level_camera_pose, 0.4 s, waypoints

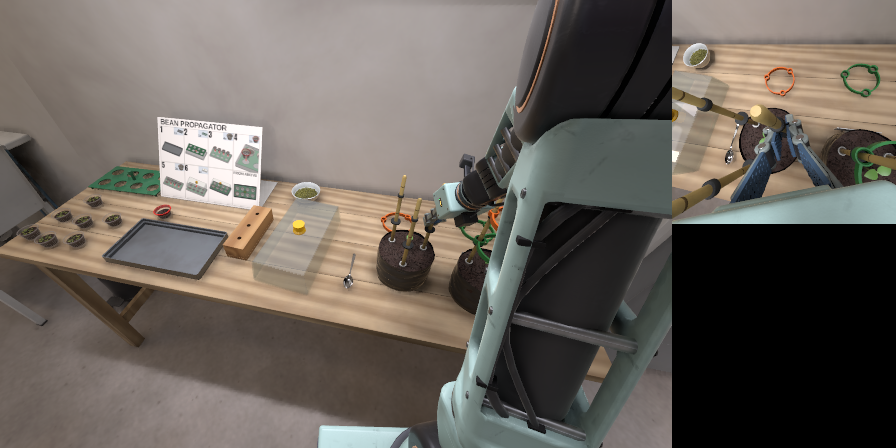R 248 485 529, -7 84 53, 99 0 15, 9. Base. Camera 690, 0 69 73, 100 0 0
R562621382493584553599500515009 B500500500

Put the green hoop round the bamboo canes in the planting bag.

R562621382493585552599499515034
